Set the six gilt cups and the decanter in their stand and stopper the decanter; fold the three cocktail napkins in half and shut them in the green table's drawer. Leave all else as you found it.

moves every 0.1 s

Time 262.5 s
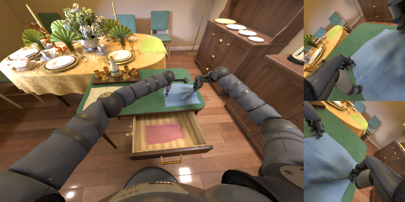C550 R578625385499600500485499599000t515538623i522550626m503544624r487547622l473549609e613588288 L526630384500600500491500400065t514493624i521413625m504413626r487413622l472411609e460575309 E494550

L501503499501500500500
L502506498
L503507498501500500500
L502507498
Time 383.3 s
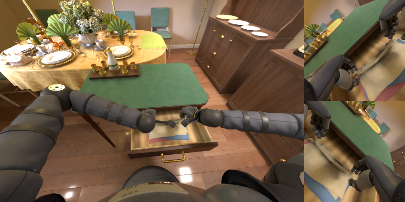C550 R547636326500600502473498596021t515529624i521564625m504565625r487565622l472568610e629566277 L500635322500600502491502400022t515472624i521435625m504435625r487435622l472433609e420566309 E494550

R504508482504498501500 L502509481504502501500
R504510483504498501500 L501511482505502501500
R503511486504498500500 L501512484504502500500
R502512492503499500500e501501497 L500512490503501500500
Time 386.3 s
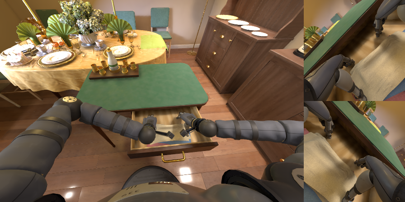C550 R548649326499600507470493595096t515483621i521602625m504602625r488603621l472601604e627571278 L501649321499600508488507401096t516517621i521399626m504398625r488398621l473402605e422579307 E494550

R499500504499500500500t499514505 L500500504t498487505
R499501503t500512504 L500501504499500500500t499489504
R499502504500500500500t500510503 L500501504t500491503e501495502
R499502504500500500500t501508502 L500502504t500493502e501496502
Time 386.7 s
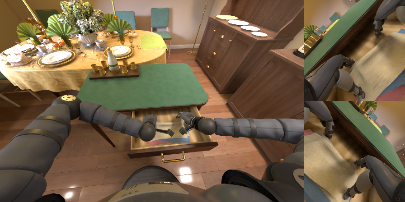C550 R547649328500600506470494595096t514492624i521602625m504602625r488603621l472601604e627571279 L501649323499600506488506401095t514508624i521399626m504398625r488398621l473402605e422577307 E494550

R499502504499500500500t501507502 L501502504500500500500
R499502504 L501502504499500500500t501495501
R499502504 L500502504
R499502504500500500500t502505501 L500502504
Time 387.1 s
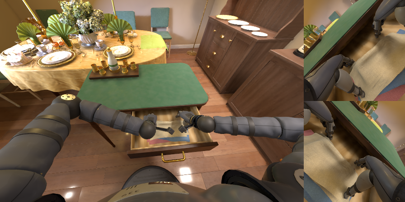C550 R547649329500600504470496595094t514493625i521602625m504602625r488603621l472601604e626571280 L501649324499600504488504401093t514507624i521399626m504398625r488398621l473402605e422576308 E494550

R499502504t502504501 L500502504500500500500
R499502504500500500500 L500502504t502497501
R500502503t501502501 L500502503500500500500
R500502502500500500500 L500502503t502498501
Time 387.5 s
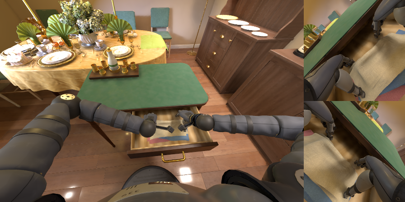C550 R546649330500600503470497595094t515493625i521602625m504602625r488603621l472601604e626571281 L501649325499600503488503401094t515508624i521399626m504398625r488398621l473402605e422576308 E494550

R500502502499500500500t501502501 L500502502499500499500
hold
Rt501502500
hold
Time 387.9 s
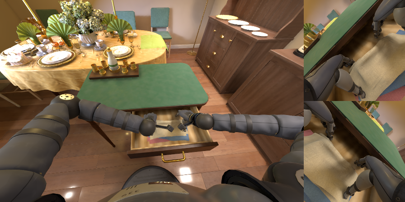C550 R546649331500600502470498595095t515493624i521602625m504602625r488603621l472601604e625571282 L501649325500600502488502401095t515508624i521399626m504398625r488398621l473402605e421576307 E494550

Rt501502501
Rt500501501
Lt501497501
hold
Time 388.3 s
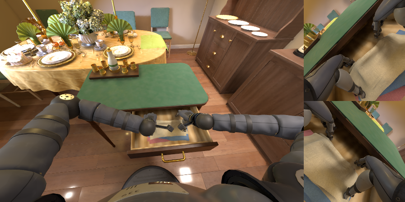C550 R546649331500600502470498595095t515492624i521602625m504602625r488603621l472601604e625571282 L501649325500600502488502401095t515508624i521399626m504398625r488398621l473401605e421576307 E494550

Rt501501500
hold
R500500499 L500500500501500500500
R500497499502500501500 L500497499503500501500
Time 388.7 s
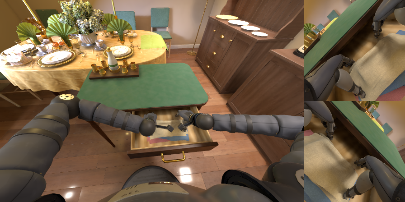C550 R546649330500600502470498595095t515492624i521602625m504602625r488603621l472601604e625571281 L501649325500600503488503401094t515507624i521399626m504398625r488398621l473401605e421576307 E494550

R500495499504500501500t500501500 L500494499504500501500t501498501
R501493499504500500500 L501493498504500500500
R501492498504501500500t499499500 L500492498504499500500t500502499
R500492496504500501500 L500492497504500500500t499502499
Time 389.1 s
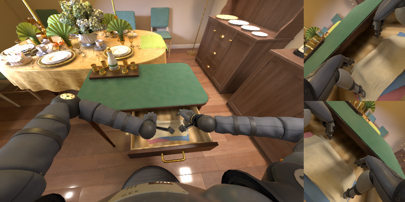C550 R546646330499600509470492595095t515492624i521602625m504602625r488603621l472601604e627571279 L501646325499600509489509401094t516507624i521399626m504398625r488398621l473401605e422576308 E494550

R501491494502500500500 L500491495502500500500
R502490492500501500500 L499490492t499501500
R503489491499501500500e504491496 L499489490499499500500e500492502
R503488489498501500500 L499488489498499500500e500493502
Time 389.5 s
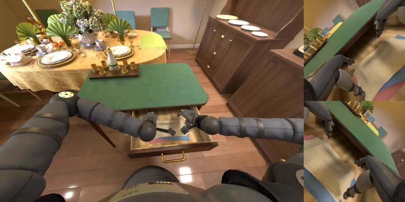C550 R547641326499600509471491595095t515492624i521602625m504602625r488603621l472601604e628568277 L501641321499600509489509401095t515508624i521399626m504398625r488398621l473401605e422574308 E494550

R503486490496501500500 L499486490496499500500e498493501
R503483492495501499500 L498482492494499500500
R503477495493501499500 L497477495493498499500
R503473497490502499500 L497473496491498499500
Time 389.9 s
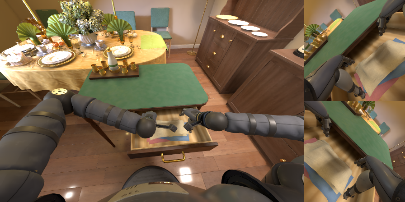C550 R549633323500600499473501596095t515492624i521602625m504602625r488603621l472601604e630564274 L500633318500600500492500400095t515509624i521399626m504398625r488398621l473401605e420570308 E494550

R503469498489502499500 L497469497489498499500e493481501
R503468497489502499500 L498468497489499499500e493479501
R503469497490501499500 L498470497490499500500
R502472497490501499500 L497472498490498500500
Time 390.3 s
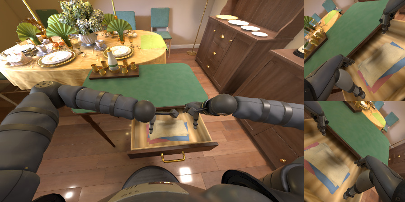C550 R550619321501599484476516596095t515492624i521602625m504602625r488603621l472601604e631558274 L499619316501599484494484402095t515509624i521399626m504398625r488398621l473401605e416562309 E494550

R502477498491501499500 L497477498492498499500
R501483499494501499500 L499483498494499499500
R501490499497501499500 L500491499
L500496500499500500500
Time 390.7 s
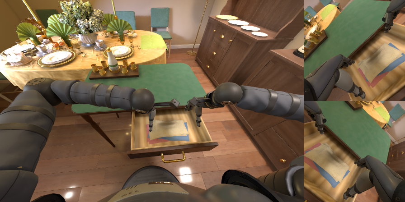C550 R551612320502597476477524594095t515492624i521602625m504602625r488603621l472601604e630556276 L499612315503597476495477403095t515509624i521399626m504398625r488398621l473401605e415559309 E494550

hold
hold
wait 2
B496500500
B485500500
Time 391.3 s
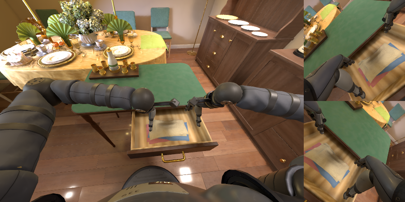C550 R551612320503597476477524594095t515492624i521602625m504602625r488603621l472601604e630556275 L498612315503597476495476403095t515509624i521399626m504398625r488398621l473401605e415559308 E494550

B470500500
B457500500
B448500501
B445500501
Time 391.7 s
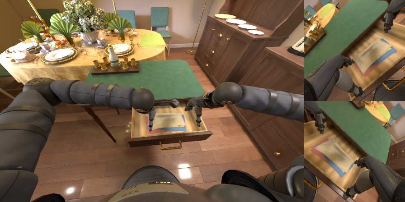C550 R551612320503597476477524594095t515492624i521602625m504602625r488603621l472601604e630556276 L498612315503597476495476403095t515509624i521399626m504398625r488398621l473401605e415559309 E494550

B447500501
B455500500
B466500500
B480500500
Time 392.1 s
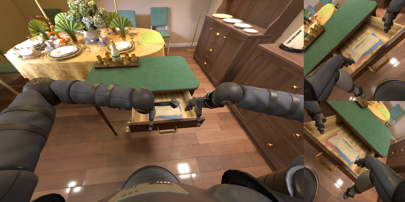C550 R551612320502597477477523595095t515492624i521602625m504602625r488603621l472601604e630556277 L498612315503597477495477403095t515509624i521399626m504398625r488398621l473401605e415559310 E494550

R499501503499500500500
hold
hold
hold
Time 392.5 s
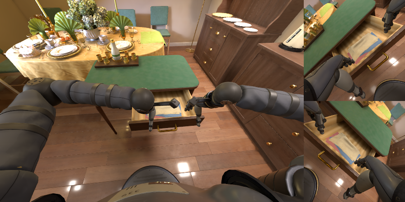C550 R551612320502597476477524594095t515492624i521602625m504602625r488603621l472601604e630556275 L498613314503597476495476403095t515509624i521399626m504398625r488398621l473401605e415559308 E494550

hold
hold
hold
L500504497501500500500t500496500i500500499m500503500r500504500l499504502
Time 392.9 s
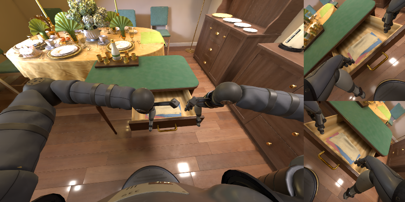C550 R551612320502597476477524594095t515492624i521602625m504602625r488603621l472601604e630556276 L498612315503597476495476403095t515509624i521399626m504398625r488398621l473401605e415559308 E494550

L500507491502500500500t500488500i500508499m500512500r500512500l500511504
L500511485503500501500t500488500i500508499m500512500r500513500l500511504
L500515483503499502500t500489500i500507499m500512500r500512500l500512502
L500517482504499501500t500488500i500509499m500512500r500512500l499507499
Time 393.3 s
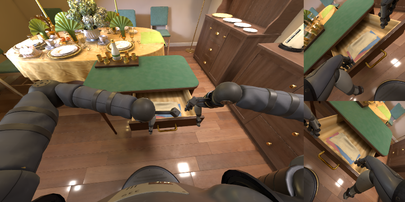C550 R551612320502597476477524594095t515492624i521602625m504602625r488603621l472601604e630556276 L498617309501598480496480402071t515496624i521408625m504411625r488411621l473416611e417562309 E494550

L500517483504500501500t500488500i500512500m500512500r500510500
L499517485504500501500t500496500i500512500m500505500r500505500
L499517488505500501500t500497500i500505500m500504500r500503500
L500516492507500501500i500501500m500501500
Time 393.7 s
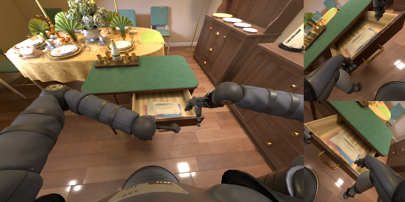C550 R551612320502597476477524594095t515492624i521602625m504602625r488603621l472601604e630556276 L498625303500599487496487401051t515487625i521421625m504421625r488420621l472420609e420567309 E494550

L500514495508500500500t501489499i500504500m500504500e510506501
L500513496508500500500t500498500i500502500m500501500
L500513497508500500500t501490498i500507499m500503499
L500514498508501499500t500504500i500499500m500499500
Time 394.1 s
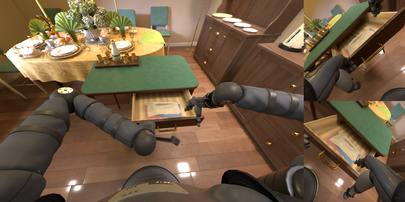C550 R551613320502597476477524594095t515492624i521602625m504602625r488603621l472601604e630556276 L498631302500600500496500400041t515480624i521424625m504424625r488422621l472420609e425571310 E494550

L499514499508501499500
L499514499508500500500
L500513499508500500500
L500512500508500500500
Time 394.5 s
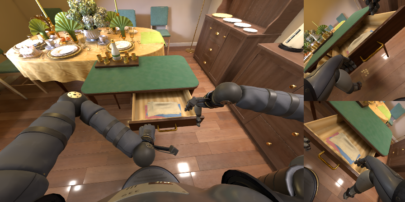C550 R551613320502597476477524594095t515492624i521602625m504602625r488603621l472601604e630556276 L498637302501599512496512401046t515484624i521423625m504423625r488422621l472420609e428575309 E494550

L500511501508500500500
L500510502508501500500
L500509503507501499500
L499508503507500499500e501513496
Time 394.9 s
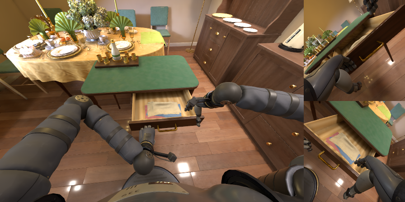C550 R551613320502597476477524594095t515492624i521602625m504602625r488603621l472601604e630556276 L498642303502597524495524403046t515484624i521422625m504423625r488422621l472420609e431579308 E494550

L499508504507500500500e499515495
L499507505507500500500e499513495
L499505506507500500500e498511495
L499505507507500500500e498510495
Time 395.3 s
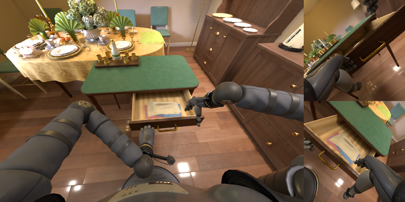C550 R551612320502597476477524594095t515492624i521602625m504602625r488603621l472601604e630556276 L498645306502594534495534406046t515484624i521422625m504423625r488422621l472420609e430585306 E494550

L499504507506500499500e498509495
L499504506506500499500e498508496
L499504506507500500500e498509496
L499504506506500500500e498509495
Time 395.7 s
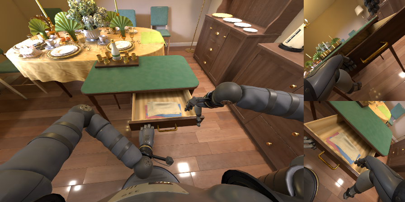C550 R551612320502597476477524594095t515492624i521602625m504602625r488603621l472601604e630556276 L498646309502590543495543410046t515484624i521422625m504422625r488422621l472420609e429589304 E494550

L499503505504500500500e497508495
hold
hold
hold
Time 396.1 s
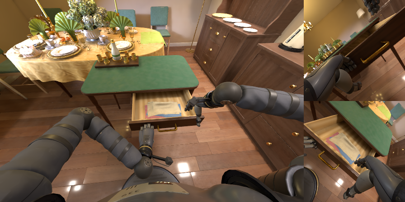C550 R551612320502597476477524594095t515492624i521602625m504602625r488603621l472601604e630556276 L497647311502589546495547412046t515484624i521422625m504423625r488422621l472420609e428591303 E494550

L500500504501500499500m500499500e497502498
L499500507502500499500e494503497
L499501509m500496501e493504496
L499502512501499500500e492504496
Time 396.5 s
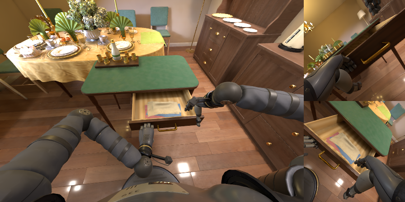C550 R551612320502597476477524594095t515492624i521602625m504602625r488603621l472601604e630556277 L497647313503587549496549413045t515484624i521422625m504426624r488424621l472420609e427592302 E494550

L498502512501500500500m500493501r499498500e492503496
L498501511501500500500r499498500e492502497
L498501512502500500500m499492501r499497500e493504496
L498502514503499500500m499492501e493505495
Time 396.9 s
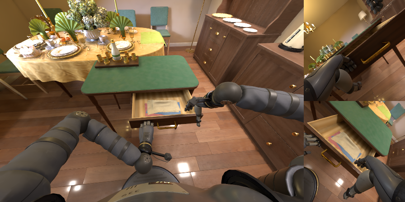C550 R551612320502597476477524594095t515492624i521602625m504602625r488603621l472601604e630556277 L497647316502586551496551414045t515484624i521422625m504426625r487423621l472420609e424594300 E494550

L498502517504499500500m499491501r500497501e493506494
L498501519505499500500m499491501e491508492
L497501520506499499500m499491501e491510491
L497501520506499499500m499490501e492509491
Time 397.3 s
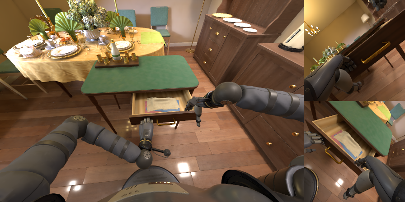C550 R551612320502597476477524594095t515492624i521602625m504602625r488603621l472601604e630556276 L496648323502582557497557418045t515484624i521422625m504425625r487421622l472420609e421598297 E494550

L497501520506498500500
L497501520506498500500m499489501
L497501520506499499500r500501499
L497501520506499499500m499488501
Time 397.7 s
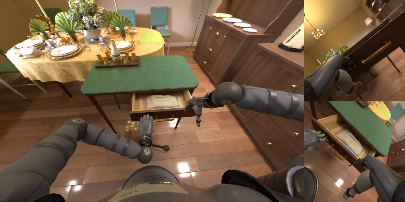C550 R551612320502597476477524594095t515492624i521602625m504602625r488603621l472601604e630556276 L496649331501576565498565424046t515484624i521422625m504425625r487420622l472420609e421600296 E494550

L497501520506499500500m499488502
L497501520505498500500
L497500520505498499500
L497500520506499499500
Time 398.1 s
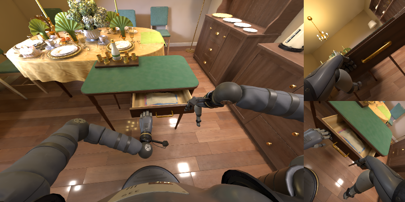C550 R551612320502597476477524594095t515492624i521602625m504602625r488603621l472601604e630556276 L495649338500571571500571429047t515484624i521422625m504422626r487421621l472420609e422600296 E494550

L497501520506499500500e500505496
L498501520506499500500e501506496
L497501520505499500500e503503499
L497501520505498499500m500491500e502505497
